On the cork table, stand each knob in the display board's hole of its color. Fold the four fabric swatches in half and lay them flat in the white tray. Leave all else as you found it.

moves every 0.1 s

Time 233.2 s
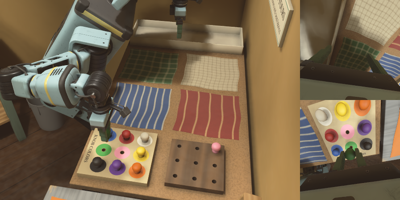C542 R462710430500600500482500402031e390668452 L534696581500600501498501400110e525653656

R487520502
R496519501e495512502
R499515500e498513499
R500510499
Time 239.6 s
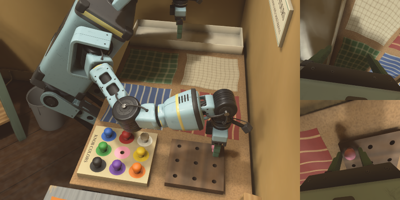C542 R558727428500600499483499401050e484691438 L534696581500600501498501400110e525653656

hold
R500500500500500500495
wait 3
R500500500500500500495
R500500500500500500495
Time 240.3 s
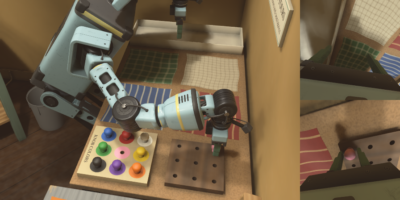C542 R558727428500600499483499401042e484691438 L534696581500600501498501400110e525653656

R500500500500500500495
R500500500500500500495
R500500500500500500495
R500500500500500500495
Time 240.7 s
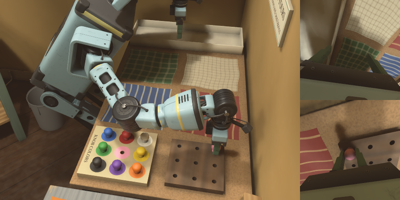C542 R558727428500600499483499401032e484691438 L534696581500600501498501400110e525653656

R500500500500500500495
hold
R500500500500500500495
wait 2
R500497500
R500492500
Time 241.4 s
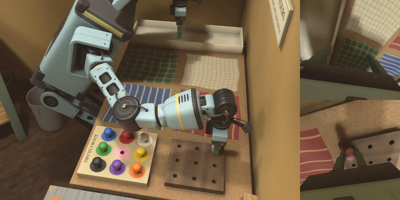C542 R558726428500600499483499401031e484690438 L534696581500600501498501400110e525653656

R500486500
R500480500
R499474500
R497470500
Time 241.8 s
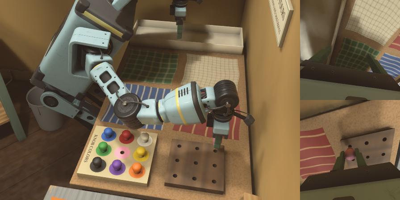C542 R558716428500600499483499402031e486688439 L534696581500600501498501400110e525653656

R487471500e492486496
R474475500e478486489
R462485499e465492484
R456496499
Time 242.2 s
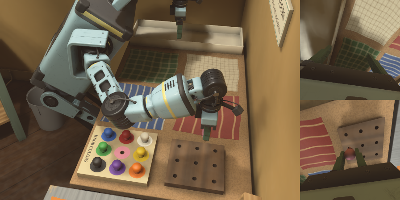C542 R545708428500600499483499402031e477683434 L534696581500600501498501400110e525653656

R454500500
R453501500
R454501500
R454501500
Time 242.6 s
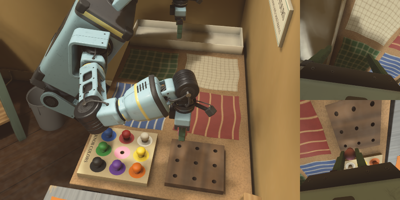C542 R525708427500600499483499402031e456682429 L534696581500600501498501400110e525653656

R453500500
R454500500e450487502
R454500500501501501500
R455501500
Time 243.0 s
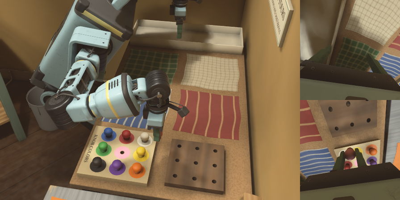C542 R504708427500600500482500402031e434677430 L534696581500600501498501400110e525653656

R455502500e448478515
R455501500e447469521
R455499500
R457501500
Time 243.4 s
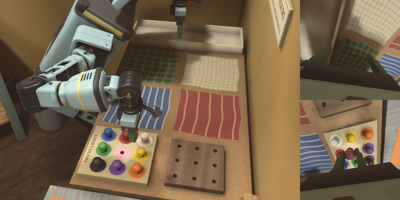C542 R484708427500600500482500402031e412667438 L534696581500600501498501400110e525653656

R467510500
R477518500
R488520500
R496519500
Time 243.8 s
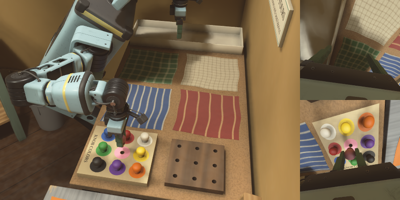C542 R475715427500600500482500402031e401667444 L534696581500600501498501400110e525653656

R500515500e500505499
R500510500
R500505500
hold
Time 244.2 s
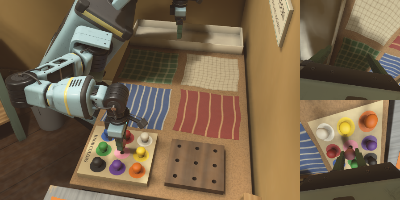C542 R475719427500600500482500402031e401668444 L534696581500600501498501400110e525653656

hold
R501501499
R501503498
R501505498
R500507499
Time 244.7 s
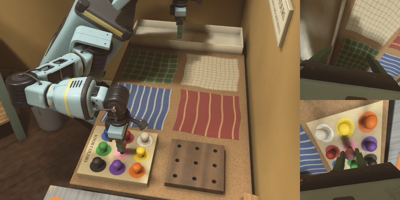C542 R476720427500600500482500402031e401668443 L534696581500600501498501400110e525653656

R500509499
R500509500
R501509500
R501511499
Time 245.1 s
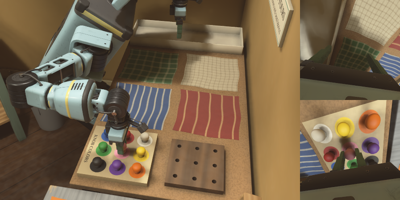C542 R476724427499600500482500402031e401668443 L534696581500600501498501400110e525653656

R500507500
R500504500
hold
hold
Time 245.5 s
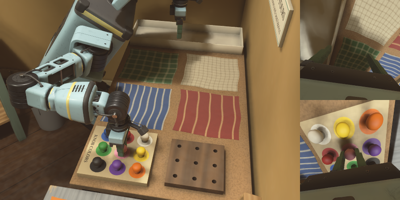C542 R476726427500600500482500402031e401668443 L534696581500600501498501400110e525653656

R500500500500500499516
hold
hold
hold
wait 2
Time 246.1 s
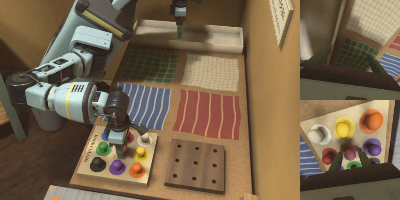C542 R476726427500600500482500402047e401668444 L534696581500600501498501400110e525653656

R500497500
R500493500
R500487500500500501500
R500482500e501500499
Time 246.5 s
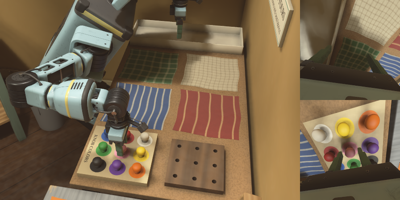C542 R476722426500600500482500402047e401668444 L534696581500600501498501400110e525653656

R500476500e502500499
R502472502e504498498
R506475509
R511480515
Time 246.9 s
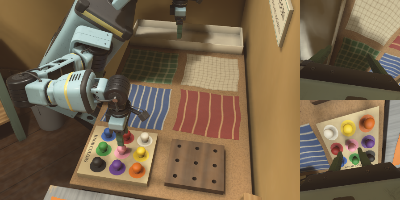C542 R478711429500600500482500402047e402667443 L534696581500600501498501400110e525653656

R512485516
R510489513
R507493510
R505496507
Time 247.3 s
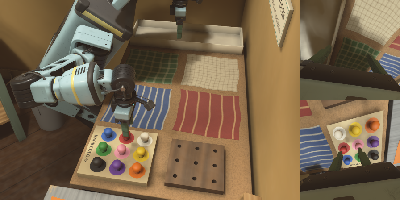C542 R482706435500600500482500402047e406666441 L534696581500600501498501400110e525653656

hold
hold
hold
B497499504
R500499500 B487496514
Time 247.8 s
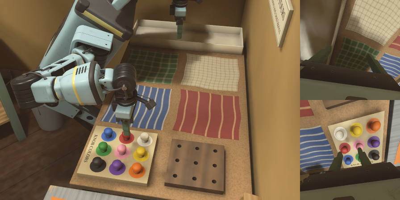C542 R482706435500600500482500402047e407666440 L534696581500600501498501400110e524653656

B473493527
B461489540
B451485551
B446483557
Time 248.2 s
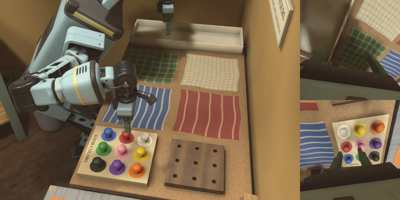C542 R482706438500600500494500400047e407666434 L517696589500600500510500400110e499653662

R500501499 B444482559
B445483557
B451485551
B460488542
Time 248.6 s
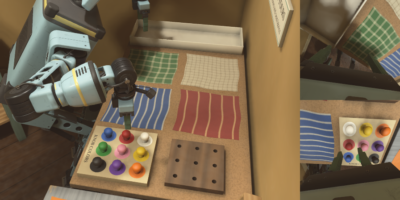C542 R481706442500600500511500401047e408666426 L488696597500600500527500404110e459653666

B472491530
B485495517
hold
hold
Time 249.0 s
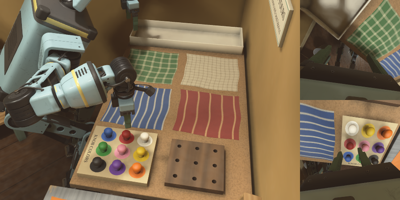C542 R481706443500600500517500401047e409666422 L479696598500600501533501405110e445653665

hold
hold
hold
hold
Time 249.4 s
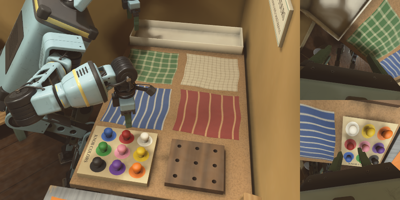C542 R481706443500600500517500401047e409666423 L480696598500600501532501405110e446653666

hold
R501500503 L500501499
R503501507500501500500 L500501498500501500497
R505501513 L500502497500502500500
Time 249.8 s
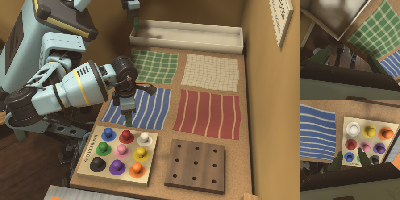C542 R482706445500600500516500401047e410666422 L480696598500600501532501405109e446653665

R507501517500501500500 L499503495500503500494
R509502523500502500500 L499504493500503500500
R511503528500503500500 L499505492500504500496
R514503533500504500500 L499506491500505500500
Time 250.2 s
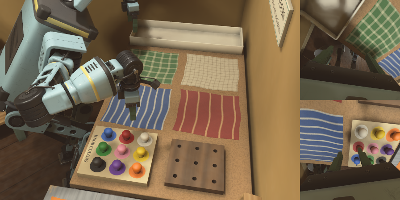C542 R486707455500600500513500401047e418666422 L479698595500600501527501404099e447654663

R516503537500504500500 L499507490500505500495
R516503538500503500500e544515500 L499507489500505500500
R516503538500504500500e548520503 L499507488500506500495
R516503538501504500500e550524507 L499507489499506500500
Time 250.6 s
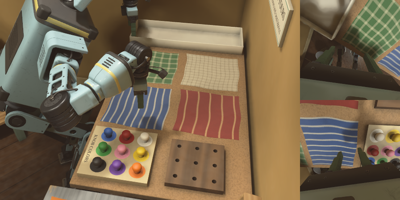C542 R493708472500600500507500400047e437672422 L479701591500600501519501402089e450655660

R516503539501504500500e553527512 L498508489499506500495
R516502539500504499500 L499507489500505500500
R516503539500504500500 L499507489500505500496
R516503538500504500500 L499507489500506500500
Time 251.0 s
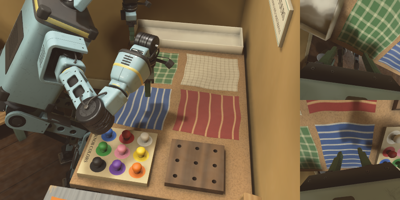C542 R499709487500600500502500400047e461684430 L479704586500600500512501401080e452657657

R516503539500503500500e544517528 L498507489500506500495
R516503539500503500500e537505527 L498507489500506500500
R517503539500504500500e532496526 L499507490500505499495
R516503540500504500500e529491526 L499506491499505499500
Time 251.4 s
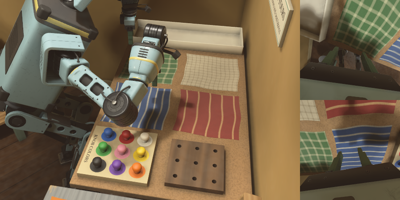C542 R507711507499600500495500400047e478688443 L478707581500600501502501400070e454658653

R516503540500504499500e526487526 L499505493499506500496
R516503539500504499500e524484528 L500504494500506500500
R516502539501504500500e521482527 L500504494500506500495
R516503539501503500500e520482530 L499505494500506500500
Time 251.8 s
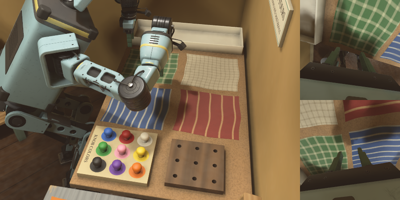C542 R514713524499600500489500401047e489681456 L478710578500600500493500400061e456660651

R515503539501503500500e519486532 L499505494500505500492
R514504538501504500500e517492531 L498509491500506500500
R514507536500505499500e516498532 L498513488500507500500
R513511535500503499500 L499516488
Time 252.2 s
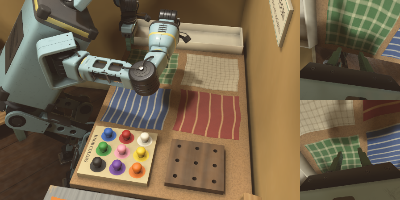C542 R520715541500600499483499401047e497677470 L477713574500600500483500401053e457662648

R511515535 L499519490500501500495
R508517532501500500500 L499518492
R506518527 L499517494
R505516521 L499517497
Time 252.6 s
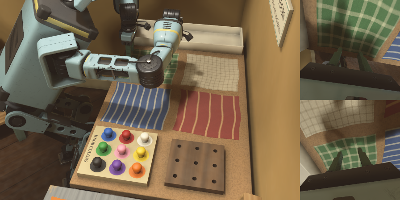C542 R524722555500600500482500402047e502680483 L477721570500600500482500402048e459666645

R503514516 L500516498499500500497
R502509511 L500512499e501504499
R501506508 L500507500
hold
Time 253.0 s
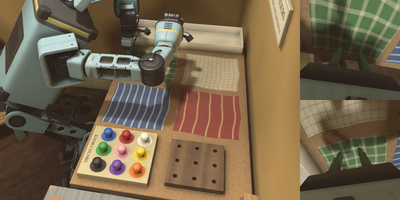C542 R525727560500600500482500402047e503682488 L477727570500600500482500402045e460669644

hold
R500500500 L500500500
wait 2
R500501499 L500501500
R500502499 L500502500
R501504498 L501503500
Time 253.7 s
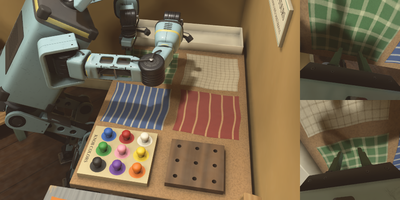C542 R525727560500600500482500402047e503682488 L477727570500600499482499402045e460669645

R501505498 L501503501
R501507497 L500504501501500500500
R502508497 L500506501
R502508496 L500507501
